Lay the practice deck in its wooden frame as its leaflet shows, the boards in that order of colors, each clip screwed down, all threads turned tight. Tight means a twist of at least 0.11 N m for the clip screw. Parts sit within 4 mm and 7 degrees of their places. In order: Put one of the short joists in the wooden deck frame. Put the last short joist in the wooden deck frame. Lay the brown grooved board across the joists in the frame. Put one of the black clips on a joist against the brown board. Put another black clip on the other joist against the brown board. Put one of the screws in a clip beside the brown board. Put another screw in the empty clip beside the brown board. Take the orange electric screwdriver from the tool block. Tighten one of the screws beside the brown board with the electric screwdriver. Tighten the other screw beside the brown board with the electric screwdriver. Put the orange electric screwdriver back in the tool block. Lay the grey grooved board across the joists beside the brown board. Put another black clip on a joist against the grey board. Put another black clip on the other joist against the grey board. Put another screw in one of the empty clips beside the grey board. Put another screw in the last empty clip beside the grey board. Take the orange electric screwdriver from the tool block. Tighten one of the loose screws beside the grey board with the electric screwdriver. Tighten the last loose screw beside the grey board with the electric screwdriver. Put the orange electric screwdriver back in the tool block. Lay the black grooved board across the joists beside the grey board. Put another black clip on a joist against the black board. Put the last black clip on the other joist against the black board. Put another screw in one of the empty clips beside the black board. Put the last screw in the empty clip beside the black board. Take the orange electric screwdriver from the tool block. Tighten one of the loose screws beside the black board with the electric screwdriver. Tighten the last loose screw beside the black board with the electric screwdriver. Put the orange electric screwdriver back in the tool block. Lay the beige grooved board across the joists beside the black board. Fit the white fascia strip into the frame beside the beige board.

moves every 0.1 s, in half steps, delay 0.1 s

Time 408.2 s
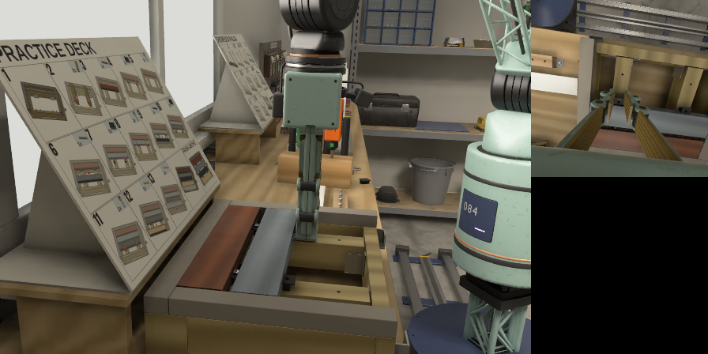C516 R515573440500600500485500401023e584417504

hold
hold
hold
hold
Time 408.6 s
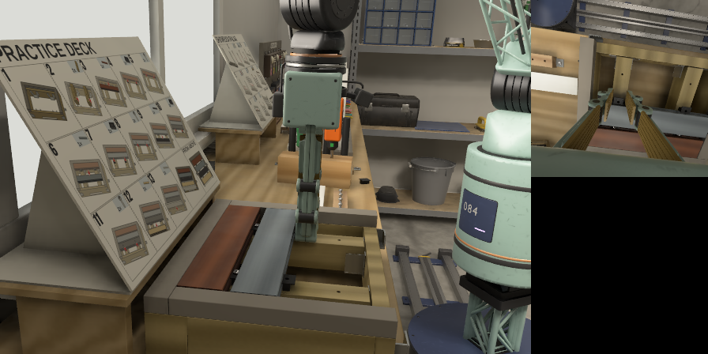C516 R515573440500600500485500401032e584416504

hold
R500480502
R501458506
R510452527
R523466552
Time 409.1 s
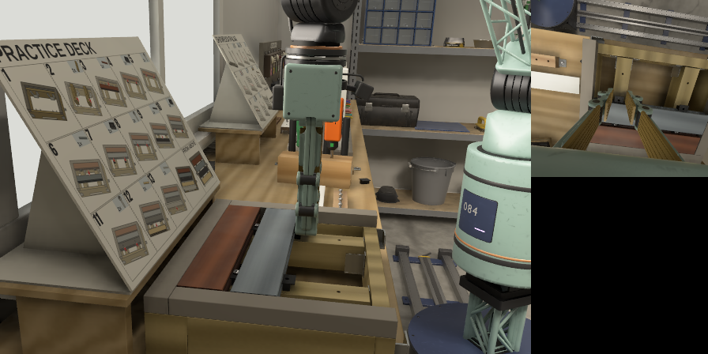C516 R515567441500600500485500401032e587412507

R533484579
R538496595500500500485
R540502602
R542500602
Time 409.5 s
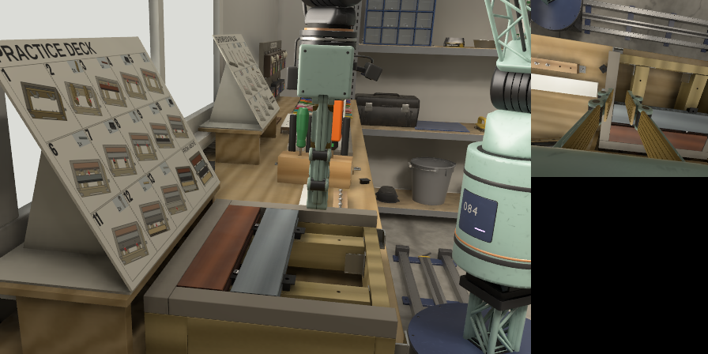C516 R524565462499600498485498401022e593401519

R543502600
R540502602
R540502602
R541502600505500497500
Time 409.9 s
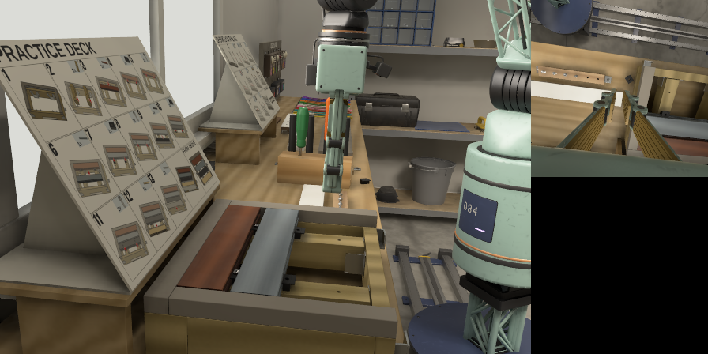C516 R532565481499600498485498401017e598393532

R539510597
R538518595
R533538581
R526554564
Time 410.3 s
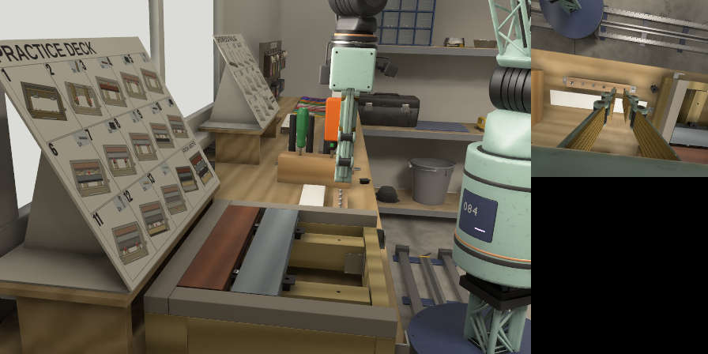C516 R541569504499600498485498401017e600389541

R514554536
R505538513
R500526502
R500516500
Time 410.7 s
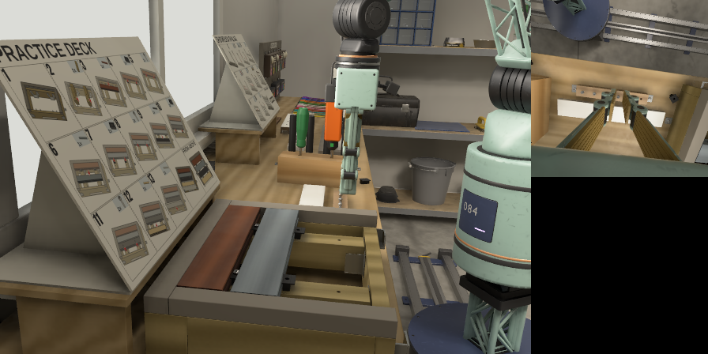C516 R543578509500600499485499401017e595392539

R500508500
hold
hold
hold
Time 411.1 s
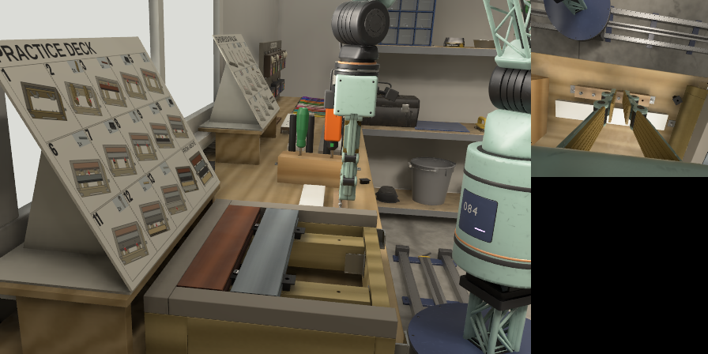C516 R543579509500600500485500401017e594393539

R500508500
R500516502
R498522501
R498520500
R500516500
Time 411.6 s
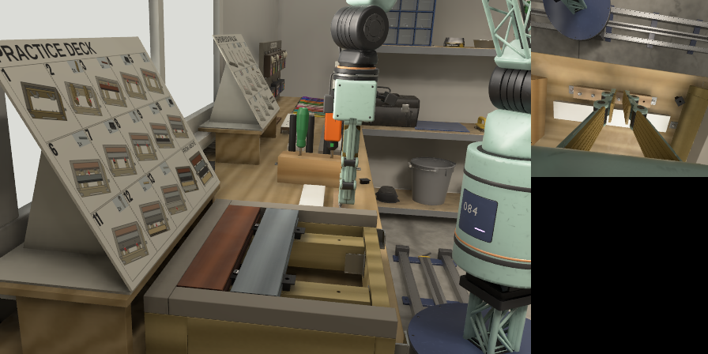C516 R543583509500600500485500401017e591395537

R502510500
R500504500
hold
hold
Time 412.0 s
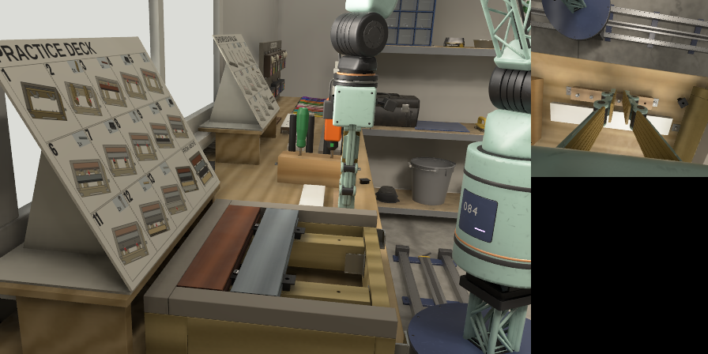C516 R543585509500600500485500401017e590396537

R500500500500500500483
hold
hold
hold
hold
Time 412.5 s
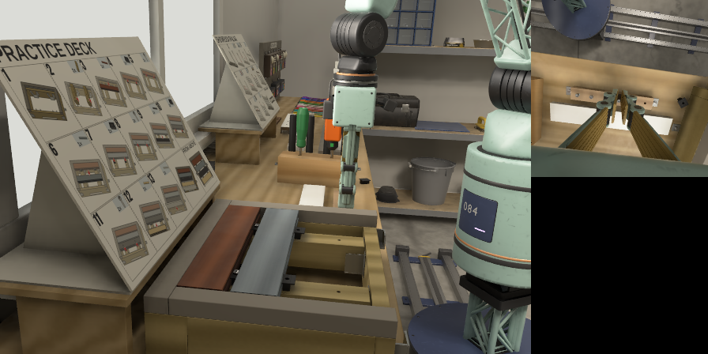C516 R543585509500600500485500401008e590396537

hold
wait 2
R500490500
R500478500
R500464500
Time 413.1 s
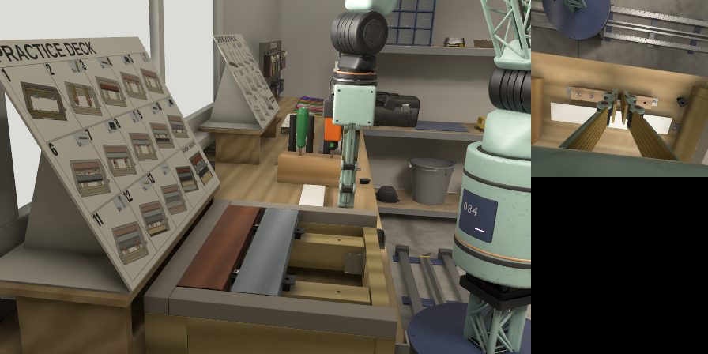C516 R543582509500600500485500401008e592394538

R500454500
R497444493
R496440483
R489438460
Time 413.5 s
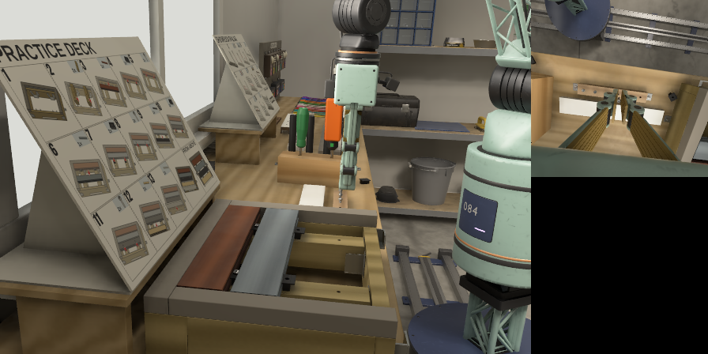C516 R542569506500600500485500401008e600389542

R480438436
R474452418
R472468407
R470486401
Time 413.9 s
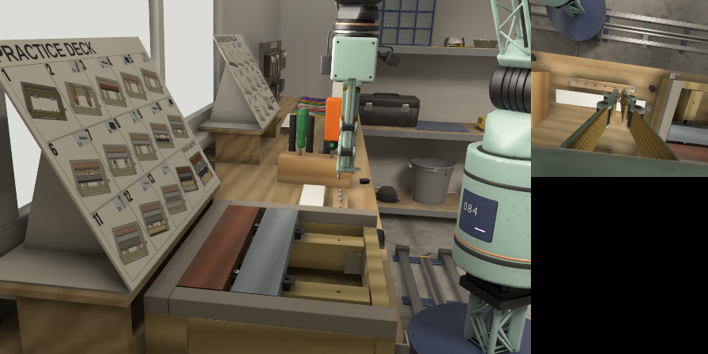C516 R537560491500600501485501401008e603389536

R468496396
R467502394
R467502392
R467502394
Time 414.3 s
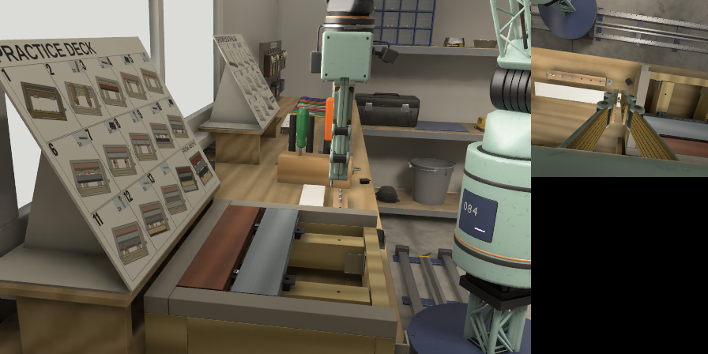C516 R530559469501600502485502401008e598396524

R467502394
R467502394
R467502394
R467502394
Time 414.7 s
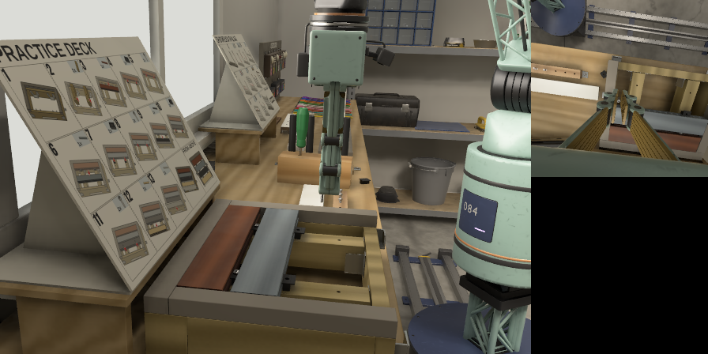C516 R523559446501600502485502401008e593406511

R467502392
R467504392
R467504394
R469504394
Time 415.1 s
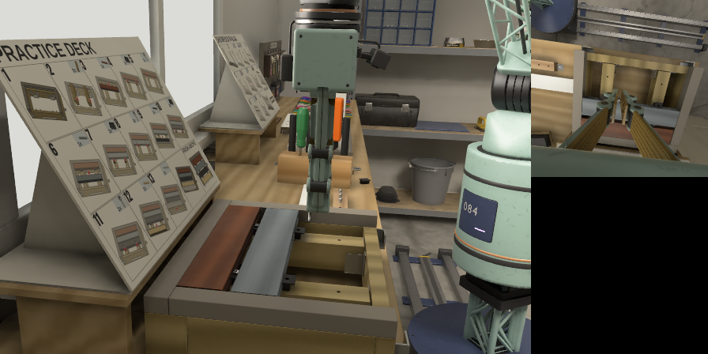C516 R516558423501600502485502401008e587419497

R469502394
R469506403
R474510416
R483520441
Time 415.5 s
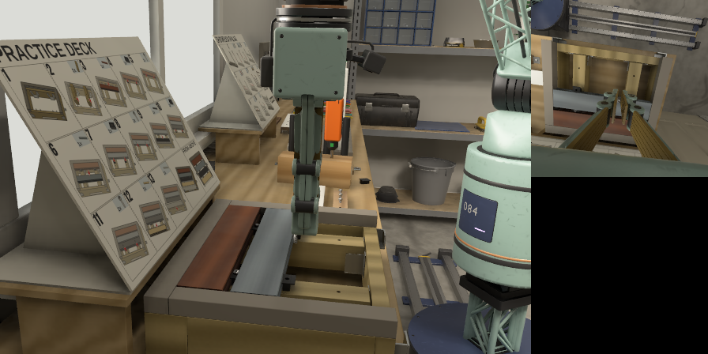C516 R509559401501600502485502401008e582434485

R489524467
R493522484
R499518496
R500510500
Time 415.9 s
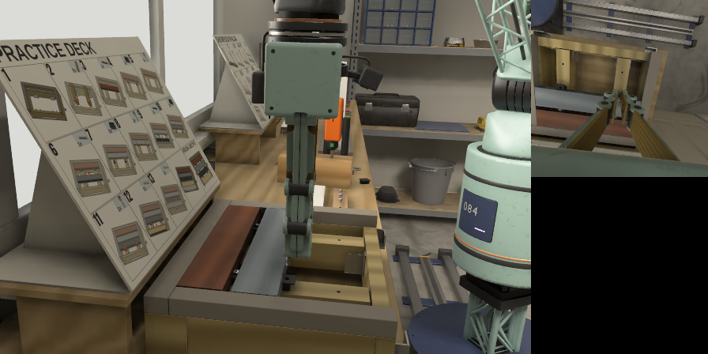C516 R508563398500600500485501401008e581438482

R500504500
hold
hold
R500502500
R500506500
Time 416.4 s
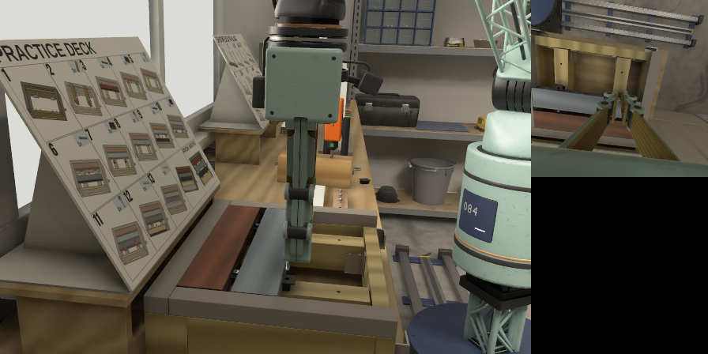C516 R508564398500600500485500401008e581438482

R500510500
R500514500
R500514500
R500512500
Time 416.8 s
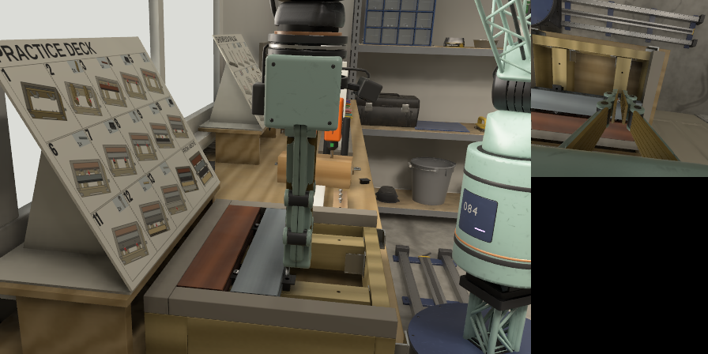C516 R508566398500600500485500401008e580439481

R500506500
R500504500
hold
hold
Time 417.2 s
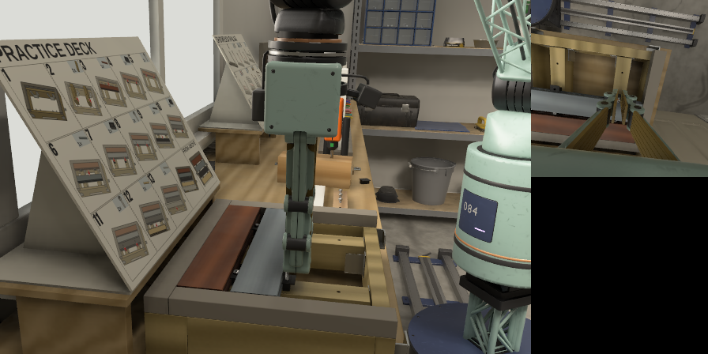C516 R508568398500600500485500401008e580440481

hold
R500502500
R500504500
R500508500
R500510500
R500508500
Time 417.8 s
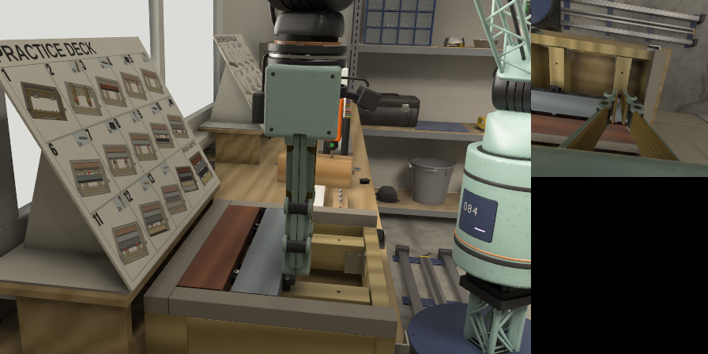C516 R508569398500600500485500401008e580440481

R500506502500500500510
R500502502500500500509
R500502500
hold
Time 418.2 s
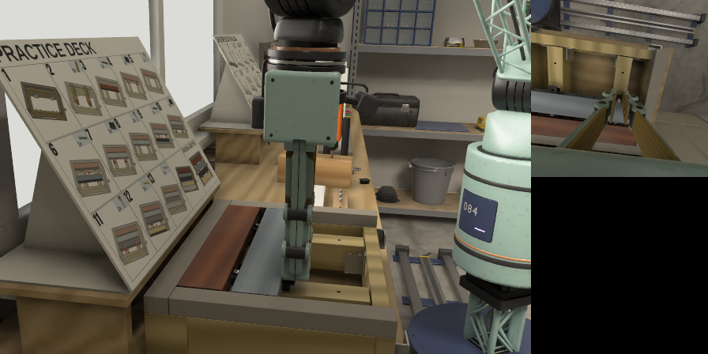C516 R508570398500600500485500401018e580440481

hold
hold
R501474502
R504450511
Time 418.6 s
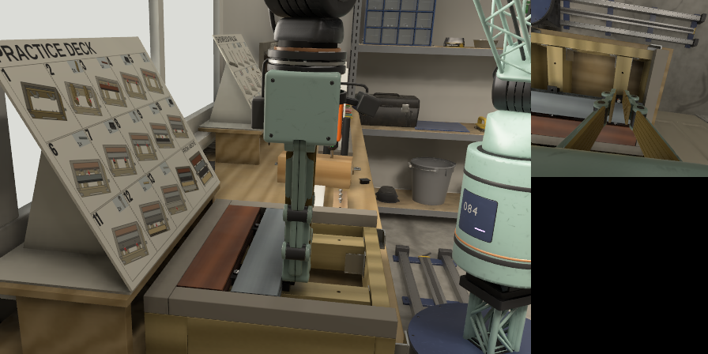C516 R508568398500600500485500401017e580440481

R514456548
R524484583
R530496603
R532496604
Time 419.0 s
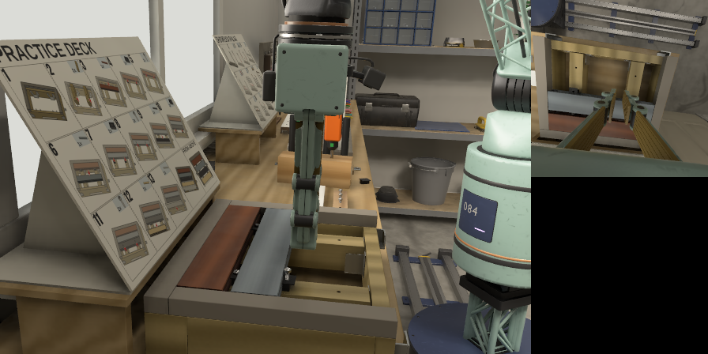C516 R513562414499600499485499401017e585425492

R533498604
R532500604
R532498604
R532500604
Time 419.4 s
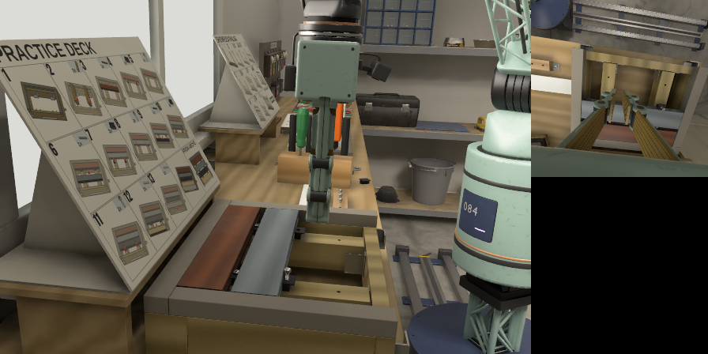C516 R520563436499600498485498401017e590411506

R531498606
R530500603
R530500603
R532500604
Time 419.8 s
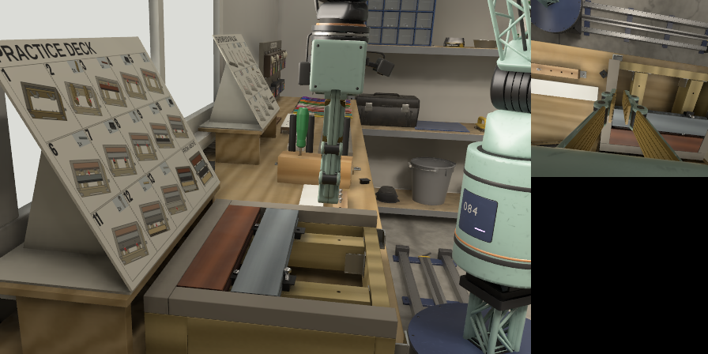C516 R528563462499600498485498401017e595400519

R532498604
R530498603
R530500603
R530500603
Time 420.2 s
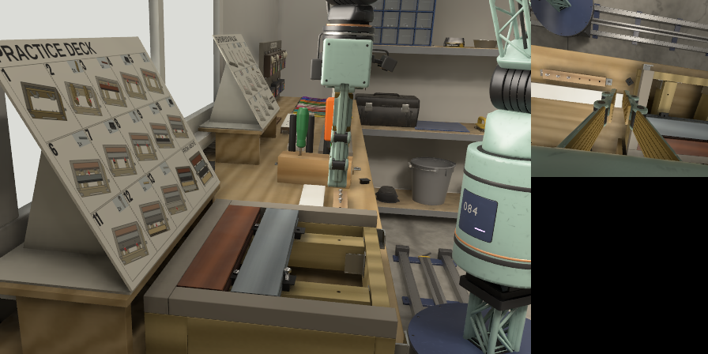C516 R535562485499600498485498401017e600392532

R530500603
R530504603
R529516597
R527532588
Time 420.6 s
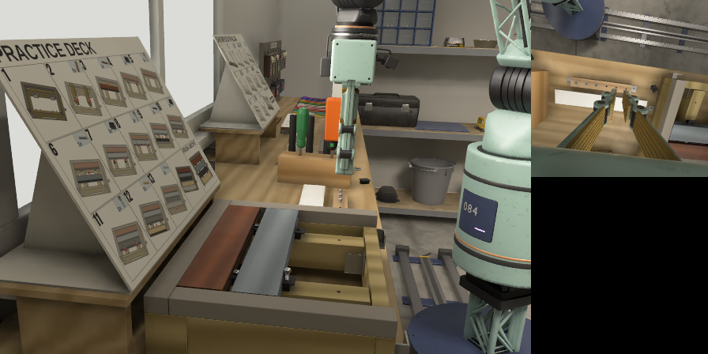C516 R541565506499600498485498401017e604387543

R522552575
R517562561
R510556537
R505540515
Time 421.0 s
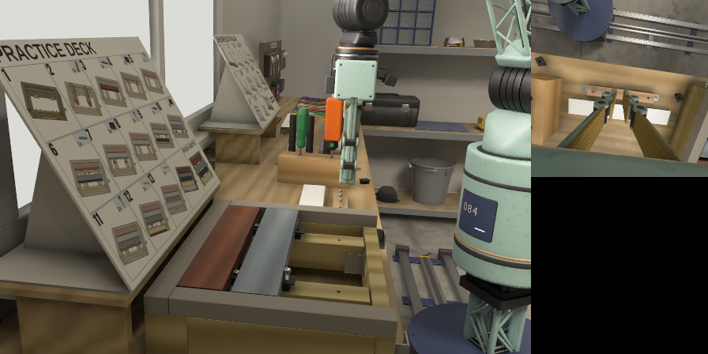C516 R544575517500600499485499401017e597389546

R501524502
R500516500
hold
hold
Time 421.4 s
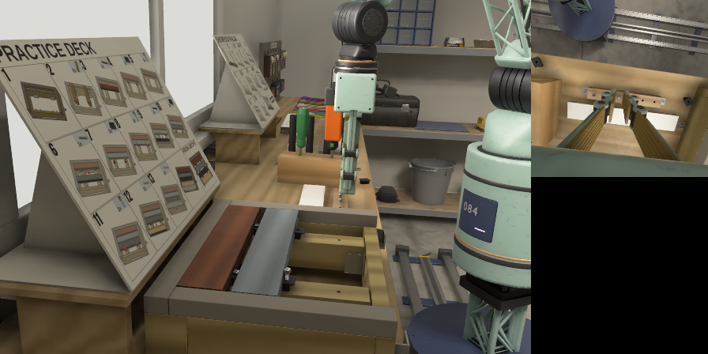C516 R545579517500600500485500401017e594391544

hold
hold
R498508500
R498518500
R498522500
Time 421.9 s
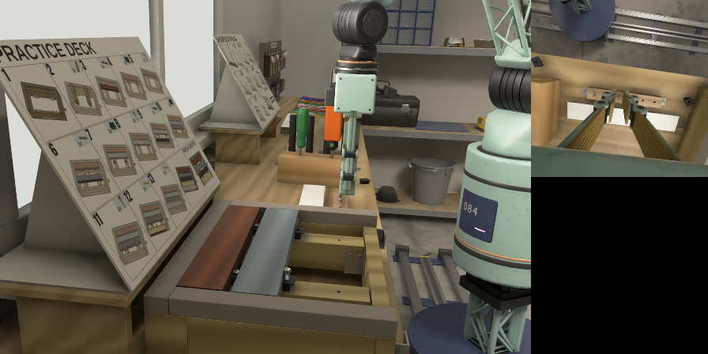C516 R544580517500600500485500401017e593392543

R500520502
R500516502
R500510500
hold
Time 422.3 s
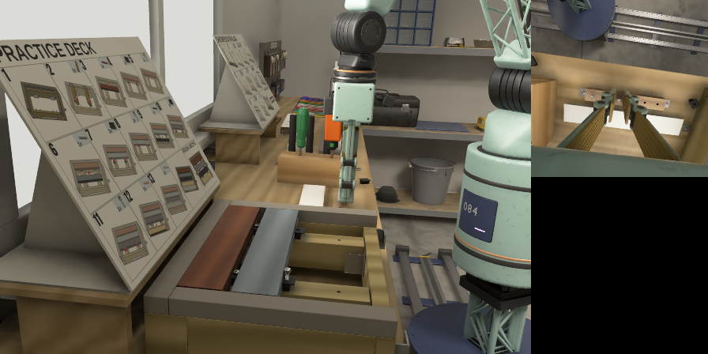C516 R544585518500600500485500401017e590394542

R500502500
hold
R500500500500500500483
hold
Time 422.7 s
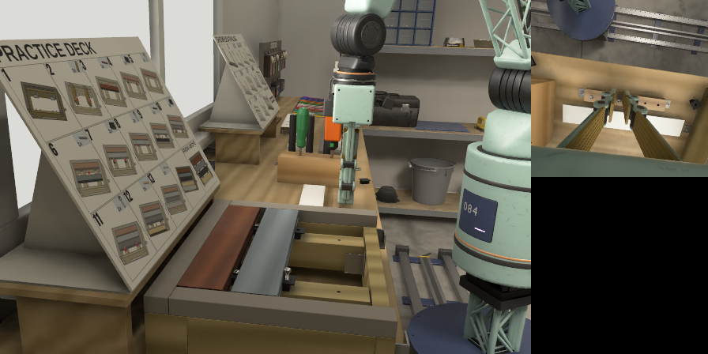C516 R544585518500600500485500401016e590394541

hold
hold
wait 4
R500492500
R500480500
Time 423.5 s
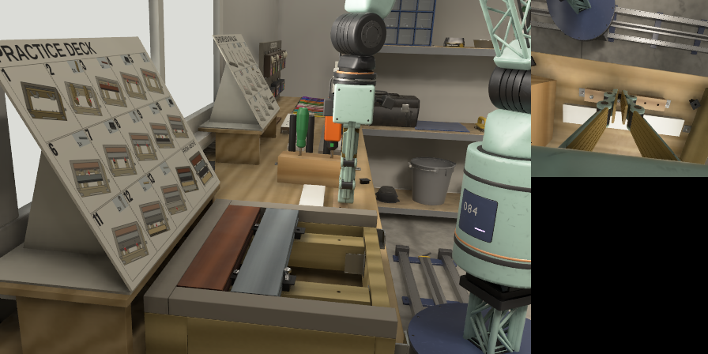C516 R544584517500600500485500401008e591394542

R500464500
R500452500
R499444494
R493444484
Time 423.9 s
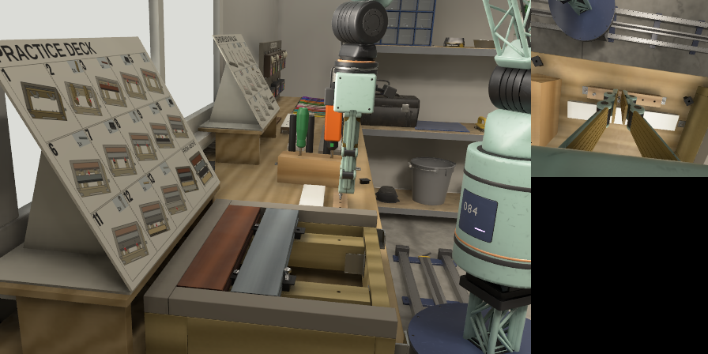C516 R544576517500600500485500401008e598388545

R483448457
R471456428
R464470408
R461486401
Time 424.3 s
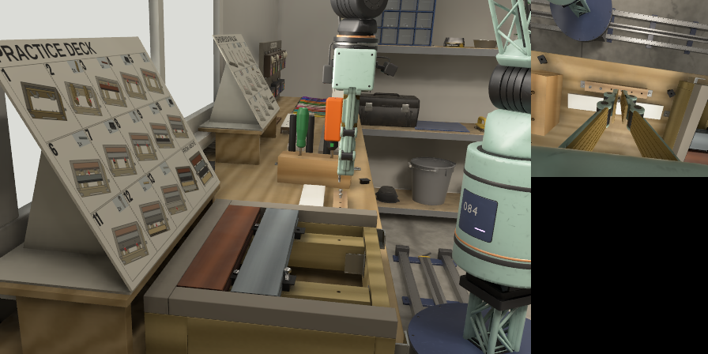C516 R539564503500600501485501401008e602388541

R460492396
R460492396
R460492396
R462492397
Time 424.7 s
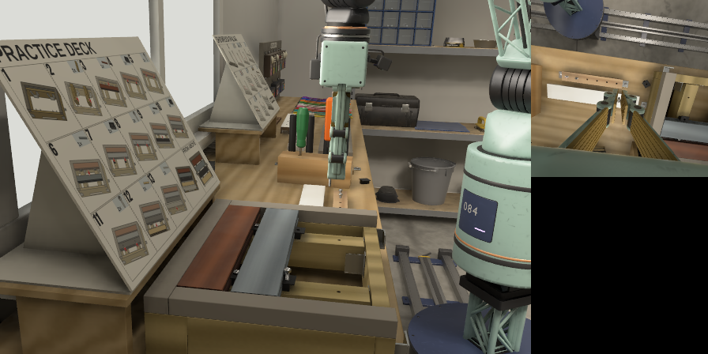C516 R530562481501600502485502401008e597394530

R462492399
R460492398
R460494396
R462494399
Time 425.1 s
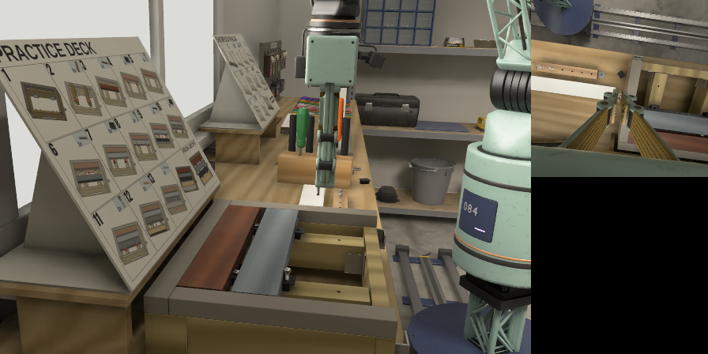C516 R523560462501600502485502401008e592402518

R464496408
R469502419
R478512444
R487520468
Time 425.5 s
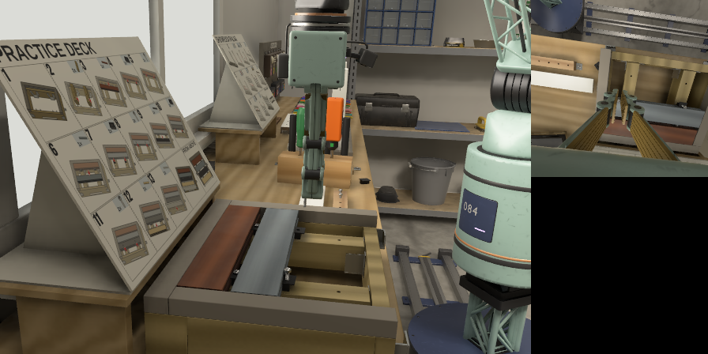C516 R516560442501600502485502401008e588411508

R495520487
R499516496
R500508500
hold
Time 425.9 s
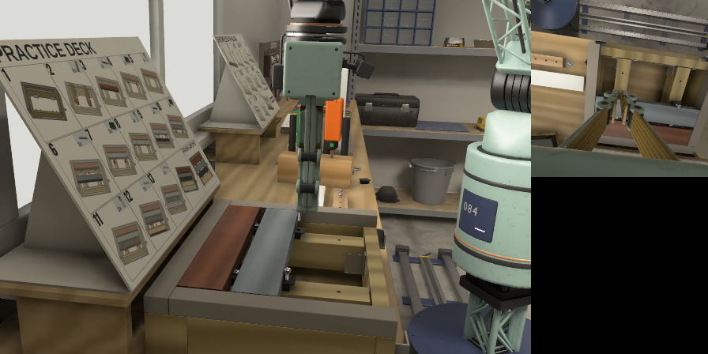C516 R515563441500600500485500401008e587412507

hold
R500504502
R500508500
R498510500
